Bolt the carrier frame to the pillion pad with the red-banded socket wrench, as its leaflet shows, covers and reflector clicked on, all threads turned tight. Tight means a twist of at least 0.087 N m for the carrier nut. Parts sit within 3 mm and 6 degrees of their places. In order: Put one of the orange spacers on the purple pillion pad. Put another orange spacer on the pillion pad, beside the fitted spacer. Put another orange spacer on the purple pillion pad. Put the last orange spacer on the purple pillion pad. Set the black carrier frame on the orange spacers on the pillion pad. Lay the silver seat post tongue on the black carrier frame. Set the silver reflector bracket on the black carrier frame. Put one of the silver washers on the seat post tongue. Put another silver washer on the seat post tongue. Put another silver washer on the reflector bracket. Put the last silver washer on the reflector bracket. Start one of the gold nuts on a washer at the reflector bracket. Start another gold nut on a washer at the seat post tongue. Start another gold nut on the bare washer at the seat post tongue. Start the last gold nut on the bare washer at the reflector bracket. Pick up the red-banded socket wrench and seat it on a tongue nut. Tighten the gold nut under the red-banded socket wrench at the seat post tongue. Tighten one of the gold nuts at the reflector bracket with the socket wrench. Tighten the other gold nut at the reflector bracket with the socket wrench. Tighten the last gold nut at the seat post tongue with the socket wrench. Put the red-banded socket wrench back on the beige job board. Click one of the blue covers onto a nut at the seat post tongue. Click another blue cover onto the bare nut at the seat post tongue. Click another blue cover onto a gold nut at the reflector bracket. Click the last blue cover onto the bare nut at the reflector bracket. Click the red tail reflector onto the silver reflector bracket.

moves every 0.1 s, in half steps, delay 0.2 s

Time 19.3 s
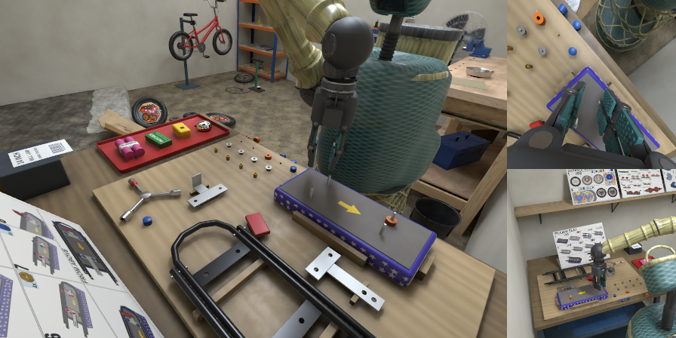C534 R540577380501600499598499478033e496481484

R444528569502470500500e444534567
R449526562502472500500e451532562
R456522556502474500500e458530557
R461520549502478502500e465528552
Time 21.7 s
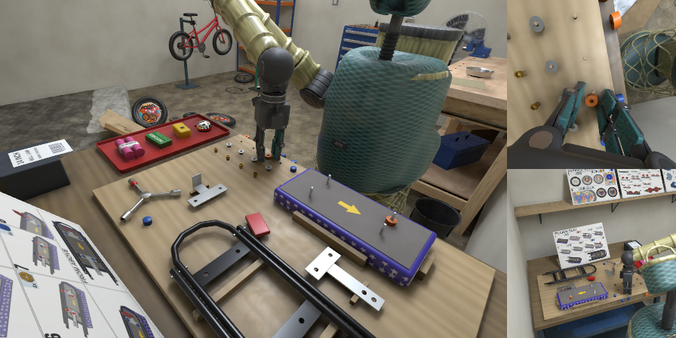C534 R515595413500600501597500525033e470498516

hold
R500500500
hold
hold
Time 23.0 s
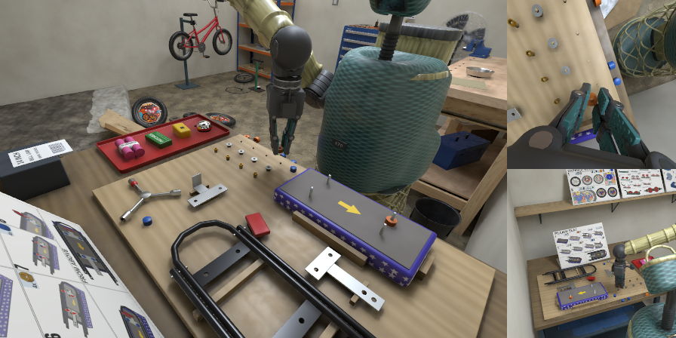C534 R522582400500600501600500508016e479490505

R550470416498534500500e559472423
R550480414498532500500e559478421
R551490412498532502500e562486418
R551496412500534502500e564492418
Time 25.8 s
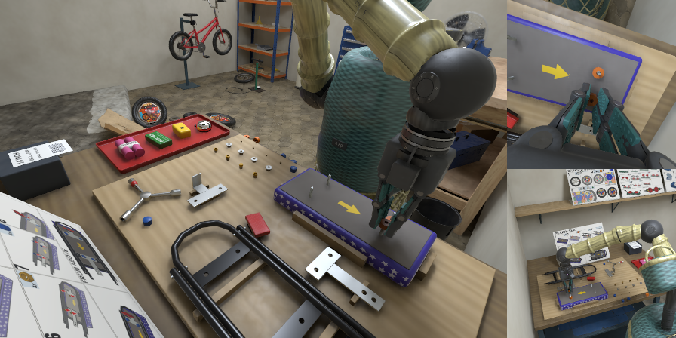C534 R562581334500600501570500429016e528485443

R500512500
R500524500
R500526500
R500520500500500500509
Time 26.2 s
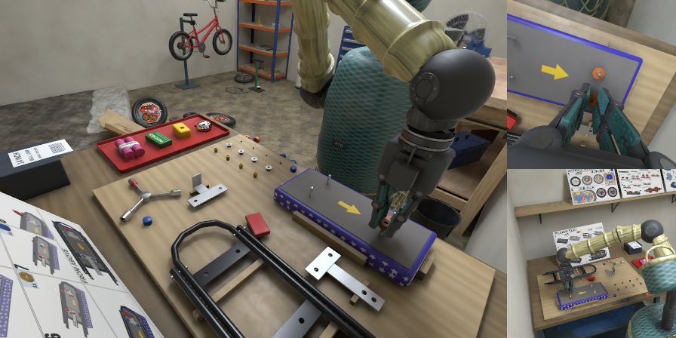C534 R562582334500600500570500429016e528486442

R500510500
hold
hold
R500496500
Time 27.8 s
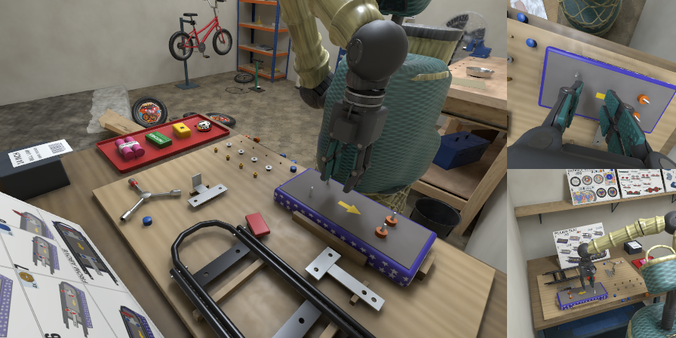C534 R546576362500600500570499429040e514475469

R449506590e464494584
R447508588e466496584
R447510588e466500584
R449512588e468504584
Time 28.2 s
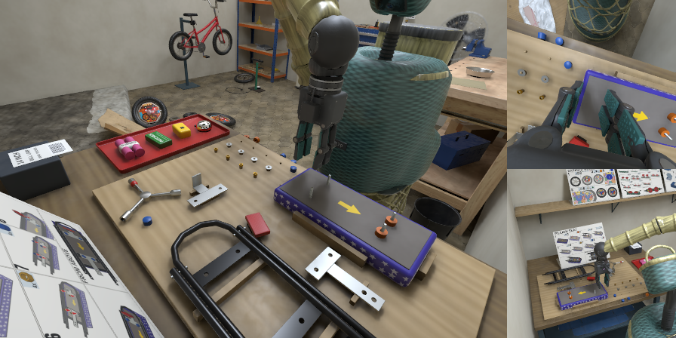C534 R535577382501600500570499429040e505473489

R449512588e470508587
R449514588e472510587
R450514586e473514589
R450512584e476518587
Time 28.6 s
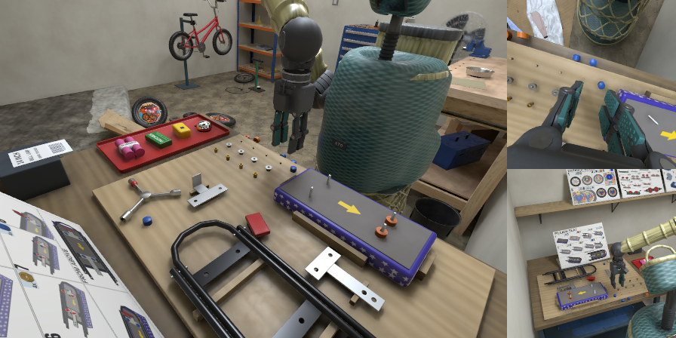C534 R525579399501600500570499429040e498474509

R452512580e478520584
R458510573e481520578
R463510563e484520568
R466508556e489518561
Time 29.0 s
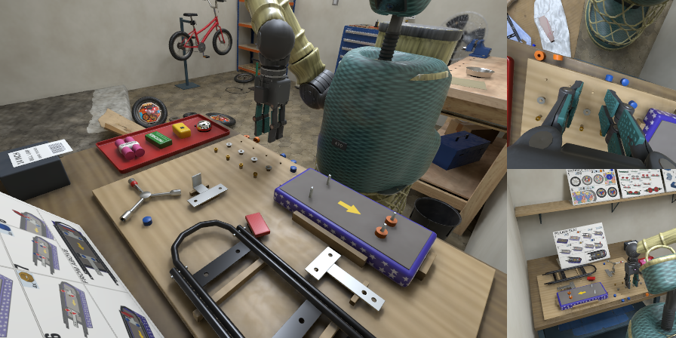C534 R513583420501600499570499429040e492478529

R471506548e489520553
R476504539e478530545
R482504530e473534537
R487504522e476530527
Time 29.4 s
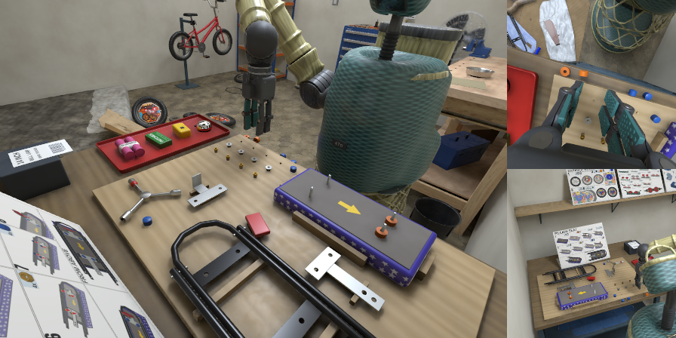C534 R506585433501600500571499429040e488483544

R494502511e486518512
hold
hold
hold
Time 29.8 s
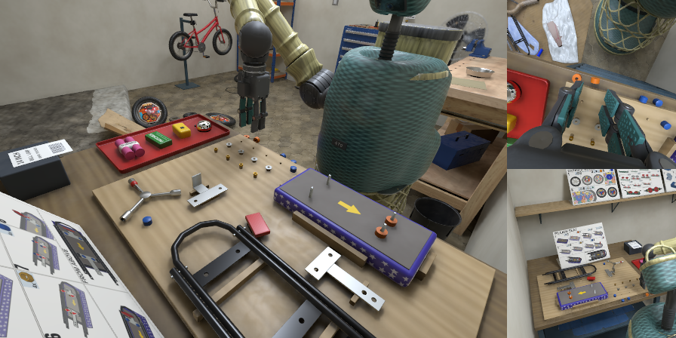C534 R502585439500600500570500429040e483489551

R509506507502496498490
R518512517505492495500
R521516521507490495500
R523518523507490495500
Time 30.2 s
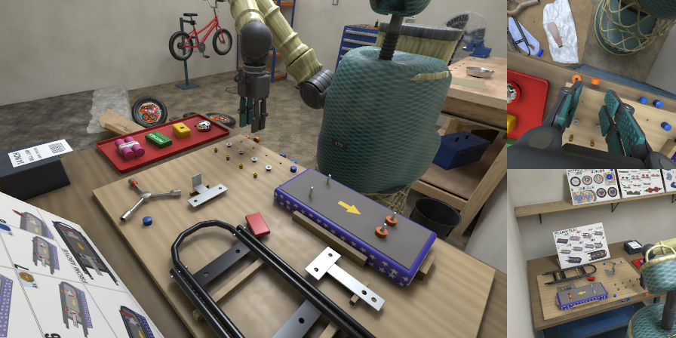C534 R503586439501600501571500430039e483489550

R521516521507490495500
R518514519505492495500e490512501
R514510514505494497500e490512501
R511508510503496496500e494506499
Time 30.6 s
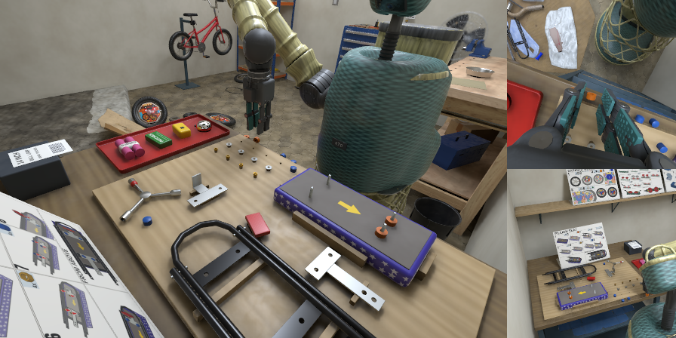C534 R508590444505600506576500436030e482491551

Re498502500
hold
hold
R502510500
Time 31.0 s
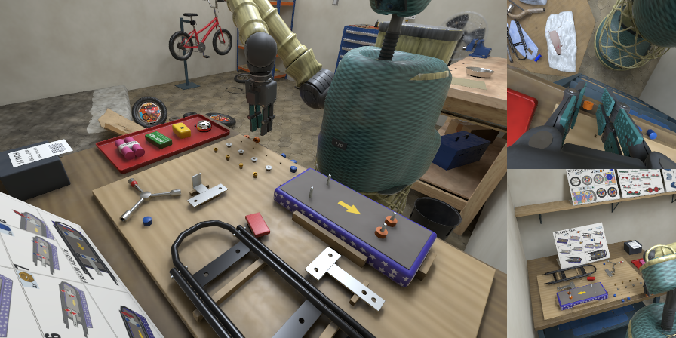C534 R510591446507599508579499438030e480492551

R502520500
R500524498
R500522498
R502516500
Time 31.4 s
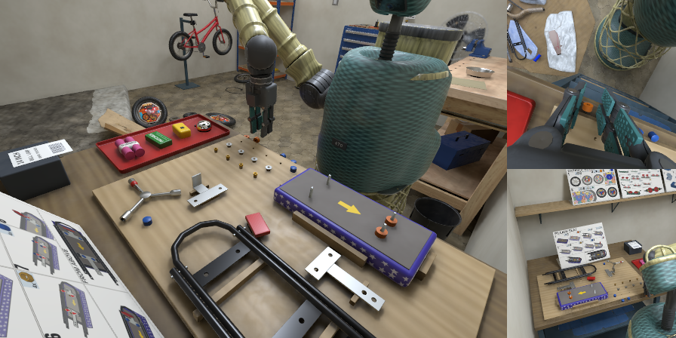C534 R510593446507599508579499438030e480492550

R500510500
Re496504497
hold
hold
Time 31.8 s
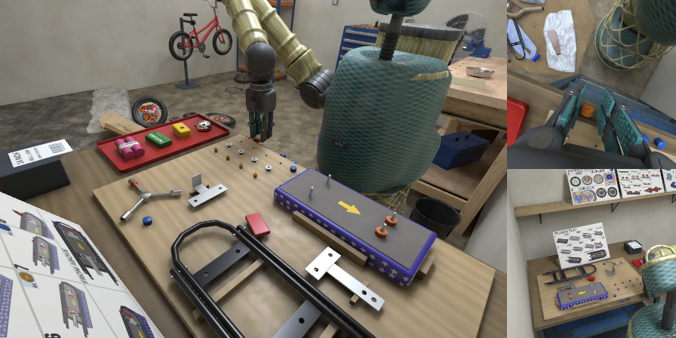C534 R510598446507599508578499438030e479492548

R502500500500500500486
hold
hold
hold
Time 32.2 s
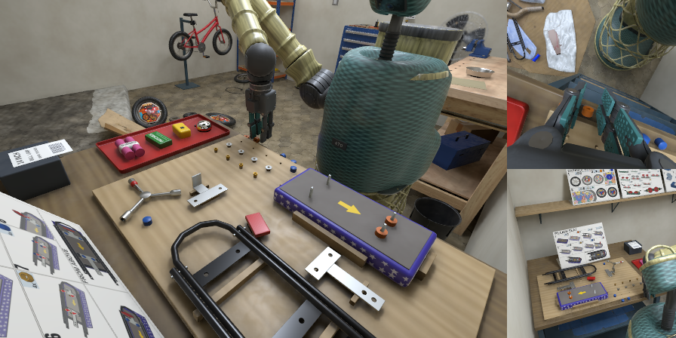C534 R510598446507599508578499438029e479493548

hold
R500500500502500502497
hold
R502500498500500500500
hold
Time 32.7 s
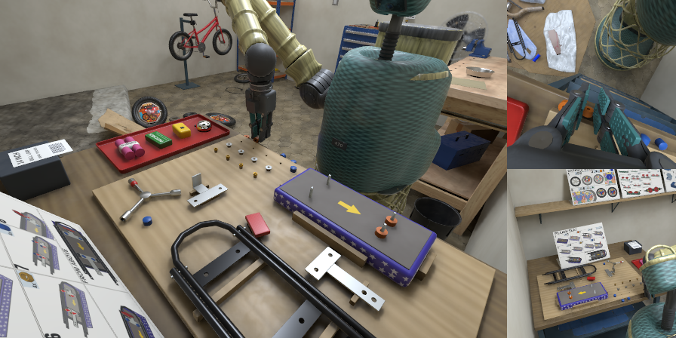C534 R510598446506599508578500438018e479492548

R500498500
R500482500
R500462498500500498500e506500517
R494448487503506490500e499504510
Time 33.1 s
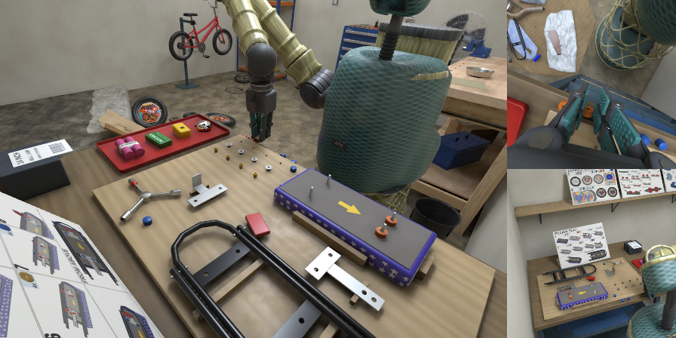C534 R510598446506599508578500438018e479492548

R484444473509514481500e489508490
R467456449515524468500
R454470427518532458500
R447480416519536452500e451536420
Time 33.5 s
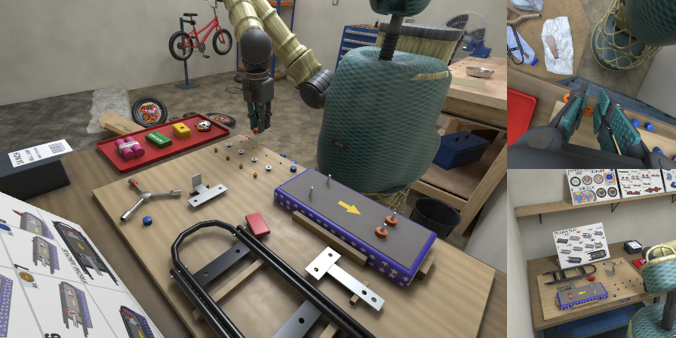C534 R509587444514598510575496434018e479493549

R445482414519538450500e447546420
R443482413519538450500e451548420
R444484411519538452500e454552423
R446486412519538452500e458556425
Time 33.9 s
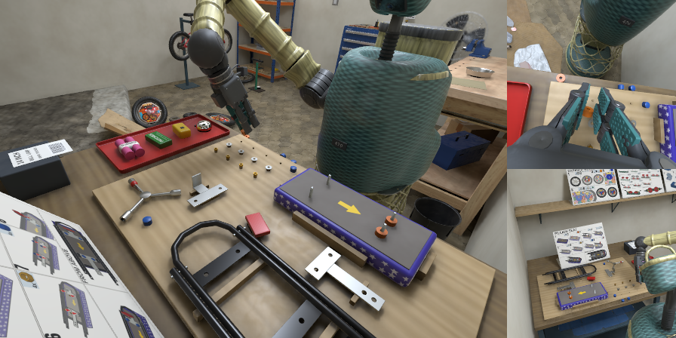C534 R498581427550585515552485416018e469500533

R445488414519538452500e461558430
R447494418519536454500e464560436
R452502425516532458500e467560445
R464520438513528463500e469560459
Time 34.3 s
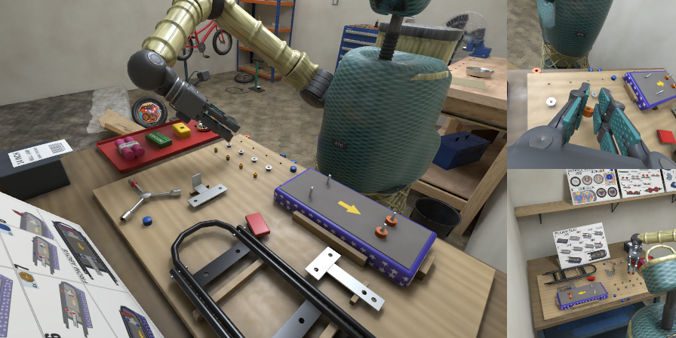C534 R485577408580559508520486403018e460511517

R474538456513526467500
R487548478512524471500
R495546491509520477500
R500538498504512486500
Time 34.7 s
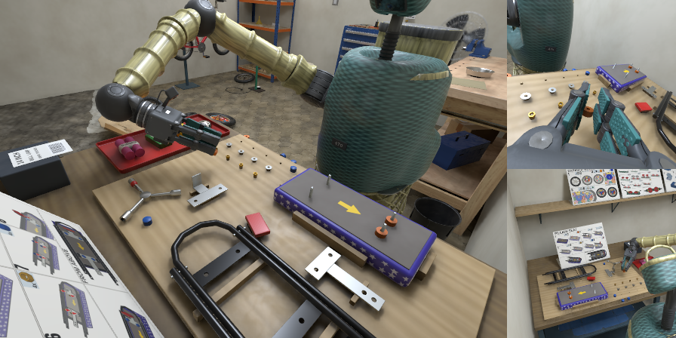C534 R477580395593537496498493400018e454524507

R502530498503504494500
R502522498
R502512500
R502508500
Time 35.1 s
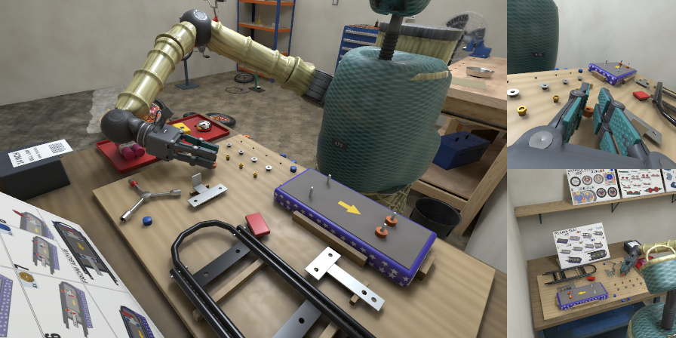C534 R476590393596523487486500401018e450531508

R502506500500500500515
hold
R500500500
hold
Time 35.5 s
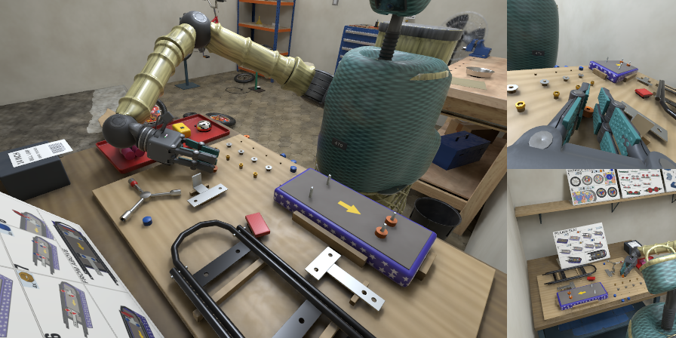C534 R476592393596523487486501401018e450532507

hold
hold
R504492501503500521500
R506486499504500543500
R508484497505500551500
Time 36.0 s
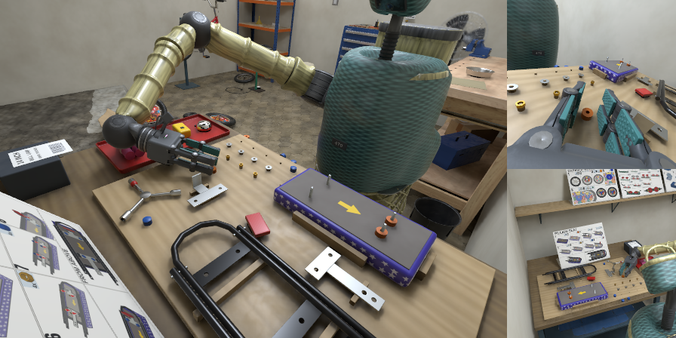C534 R476592393596523487486501401033e450532507

R506496499507500549500e546418500
R502500500507500549500
R502498500507500549500
R504498499507500551500
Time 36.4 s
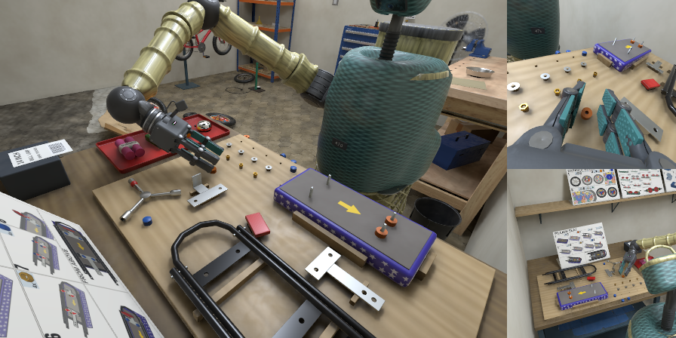C534 R477590393583555489486500401033e459515507

R504502499507500549500e567420483
R502504500507500549500
R500504500507500549500
R502504498509500552500e588424466
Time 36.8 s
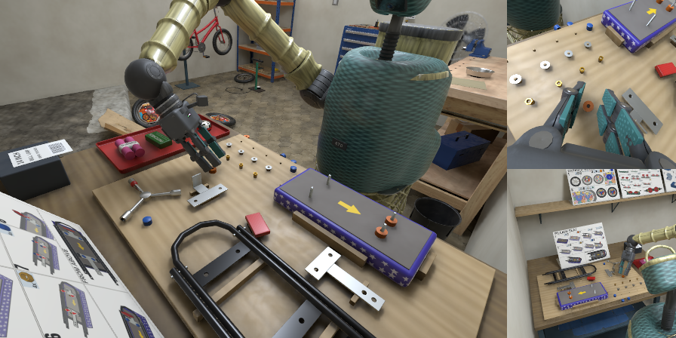C534 R478591393557582492486500401033e472497505

R502506498509500552500
R502510498507500549500
R502510498506500545500
R502506500504500529500
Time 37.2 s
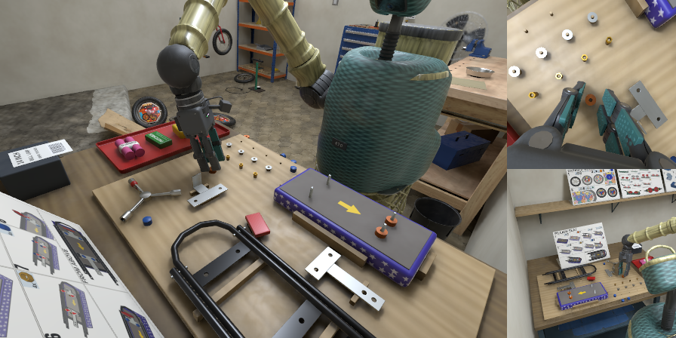C534 R477592393522597497486501401033e491480498

hold
hold
R500500500500500500500
hold
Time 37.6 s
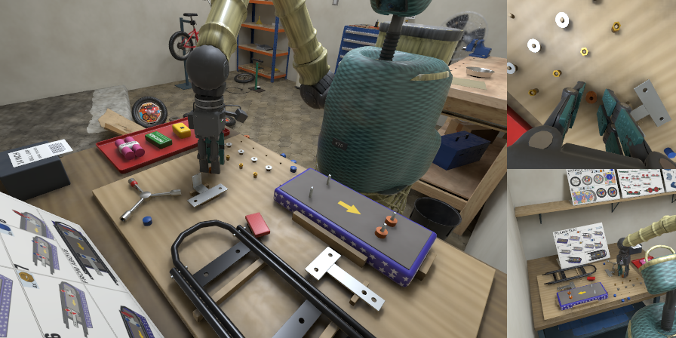C534 R478594393500600500486500401033e506472491

hold
R500500500
hold
hold
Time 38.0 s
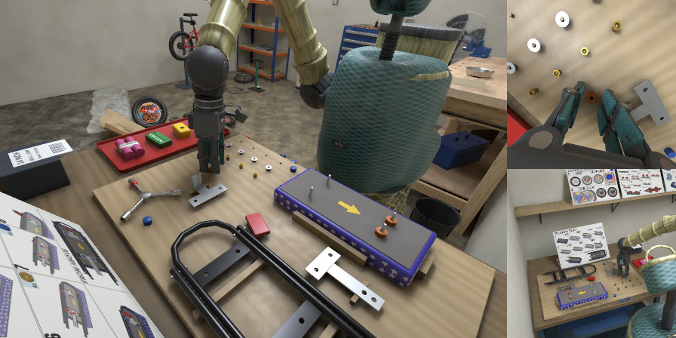C534 R478594393500600500486500401033e506472491

R502508498
R502514498500500500481
R502510500
R502504500
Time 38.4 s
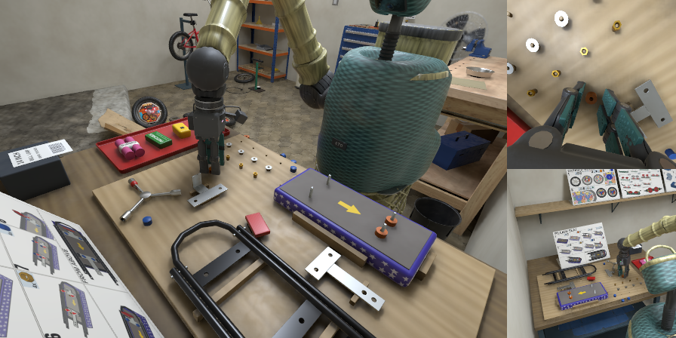C534 R478595393500600500486500401033e506472490

hold
hold
hold
R502484500
R508466497
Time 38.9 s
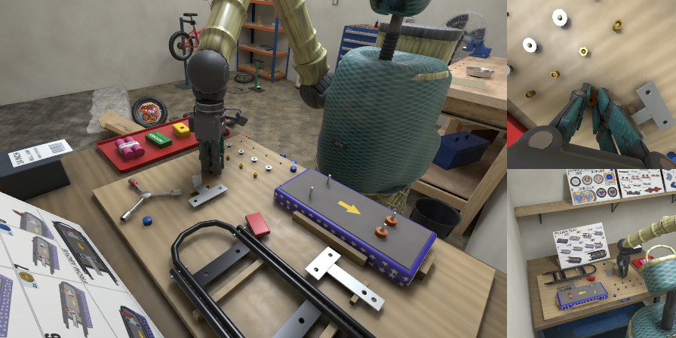C534 R478596393500600500486500401016e506472489

R527458492
R549462485e528484502
R570468477e535484493
R583474473e544482486
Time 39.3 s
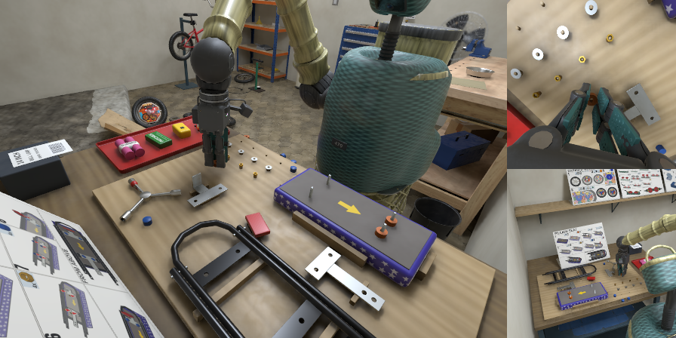C534 R482589392500600500486500401016e509470491

R591476470e549482483
R593476469e549484483
R593476469e549484483
R593476471e547486482
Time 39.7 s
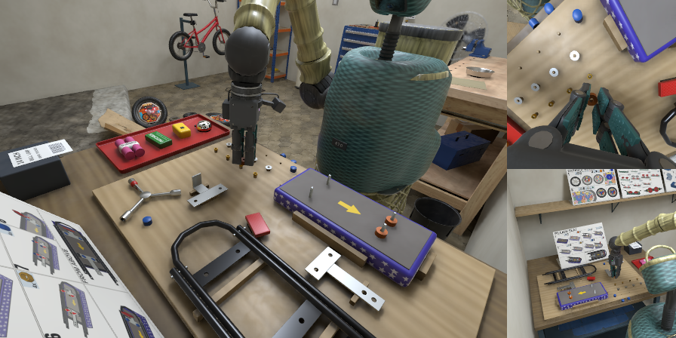C534 R498584387500600500486500401016e519466488

R591476470
R589478472
R580480475
R570482477e530496488
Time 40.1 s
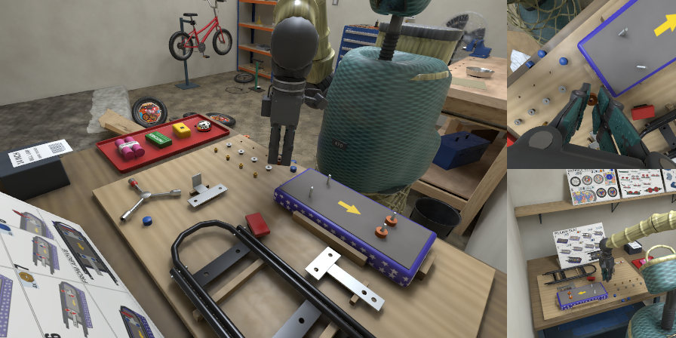C534 R521578379500600500486500401016e530463484

R561490480
R553498483
R545504484
R536510487
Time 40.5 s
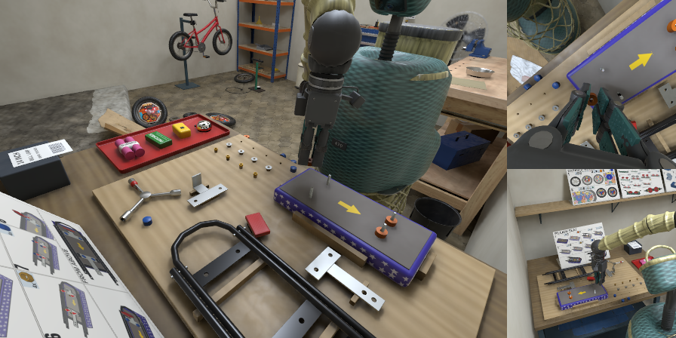C534 R536575374500600500486500401016e539461481

R525512491
R517510496
R508504499
hold
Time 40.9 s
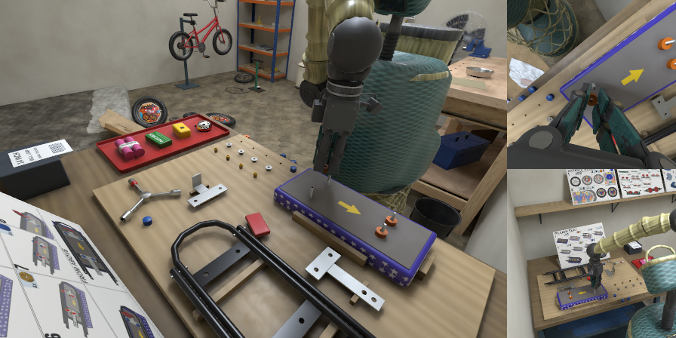C534 R543577372500600500486500401016e544461477

hold
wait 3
R498500500
hold
hold
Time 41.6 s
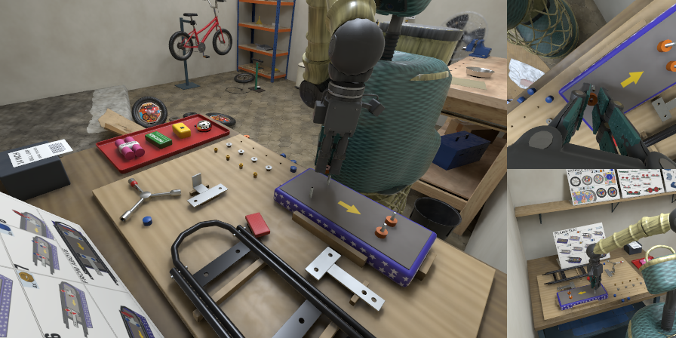C534 R544577372500600500486500401016e544461477

hold
R506502499
R512506498
R514508498
R512510498
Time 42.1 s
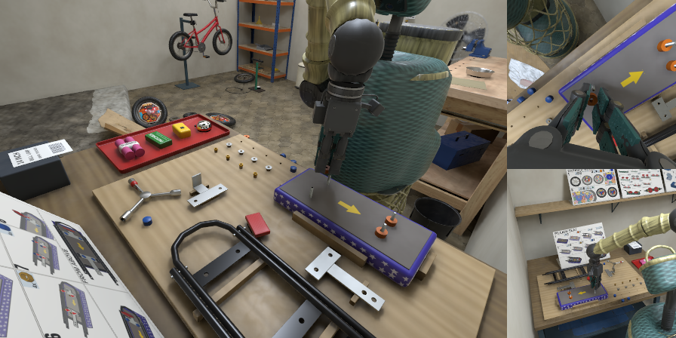C534 R543577372500600500486500401016e544462476

R508512499
R504512499
hold
R500502500
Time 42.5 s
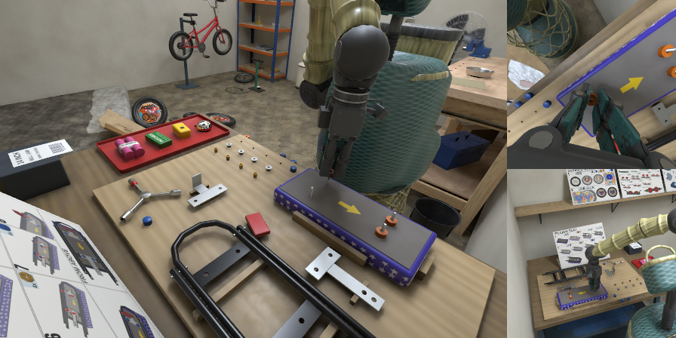C534 R546579371500600500486500401016e546462475

hold
hold
R500512500
R500524500
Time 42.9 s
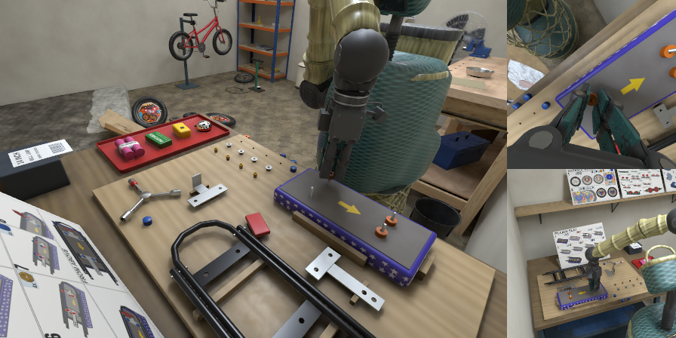C534 R546580371500600500486500401016e546462474

R500526500e489506488
R500520500500498500508e489506490
hold
R502502500
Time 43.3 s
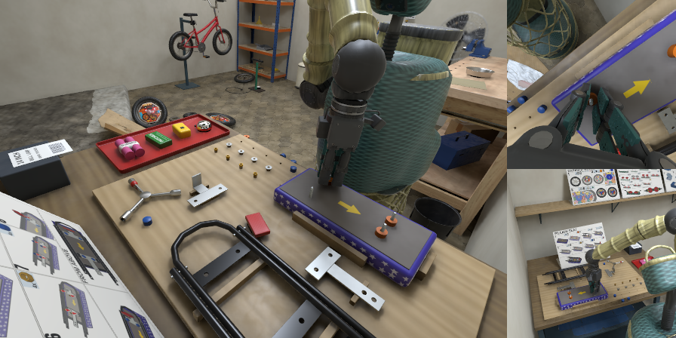C534 R546584371500600500486500401016e545463473

hold
R500496502
R500480502
R497464504500500500516
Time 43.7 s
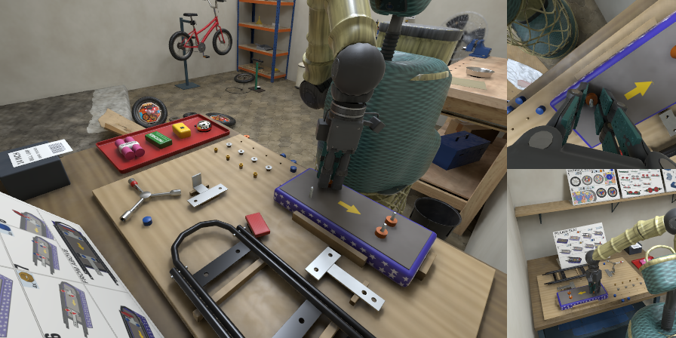C534 R546586371500600500487500401024e545463472

R485458518500494500500
R472462539500484500500
R455480560500476500500e446490565
R445498577500472500500e433496571
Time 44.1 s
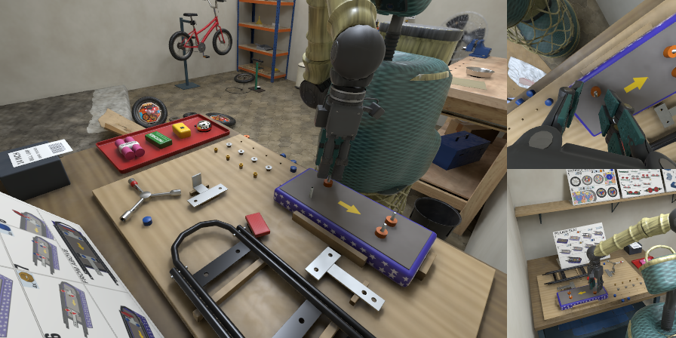C534 R545579373500600500489500401040e544461477

R440510582502470498500e433500575
R438512584502468500500e435506576
R438514584500468500500e434508580
R438514584500470500500e438512582
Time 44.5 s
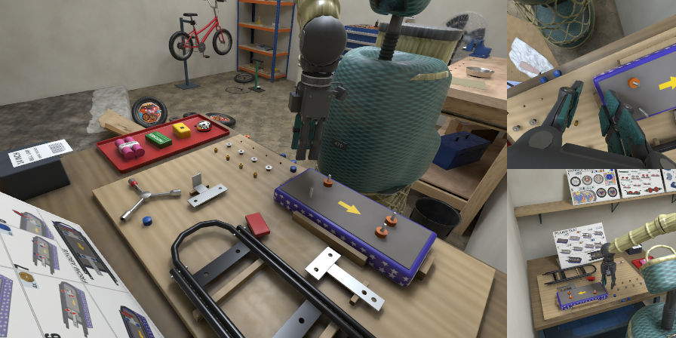C534 R532578391501600500513500401040e531460493

R437514586502470502500e440516582
R438514584502468502500e439522586
R438514584502468500500e443526587
R440514584502470500500e447530588
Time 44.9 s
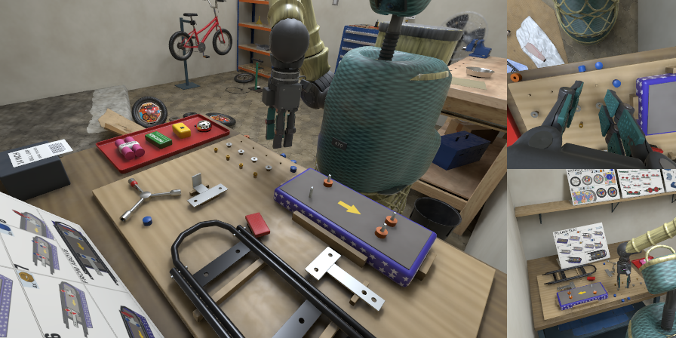C534 R519581410500600500536500407040e516463512

R443512579502472500500e452532586
R448510571502472500500e454536582
R453510564502476502500e438552580
R460510557502480502500e422570580
